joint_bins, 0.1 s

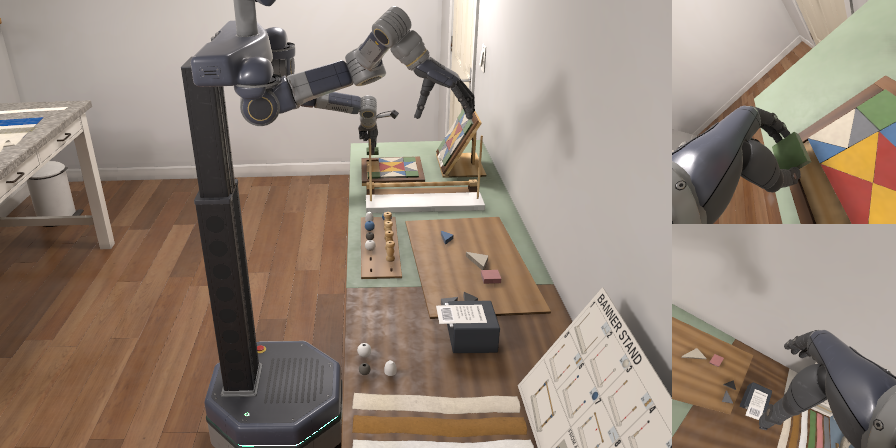R joints -8 107 63 75 -64 -101 -55, 544 -402 538, 3 0 -100, 100 -9 3, 96, tips 15 -12 123, 21 106 124, 4 106 125, -13 107 122, -28 104 102. L joints 84 56 -94 71 20 -74 92, 396 595 80, 0 -1 -100, -1 -100 1, 45, tips 15 -16 124, 24 -76 125, 6 -76 126, -10 -42 56, -22 -42 51. Torso joints 759. Base. Camera 347 -1879 1009, -4 89 -46, 100 2 -4

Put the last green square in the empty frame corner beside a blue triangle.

128 128 128 128 128 128 128 255 128 128 128 128 128 128 128 128 128 128 128 128 128 128 128 128 127 127 126 127 130 128 79 128 128 128 128 128 128 128 128 128 128 128 128 128 128 128 128 128 128 128
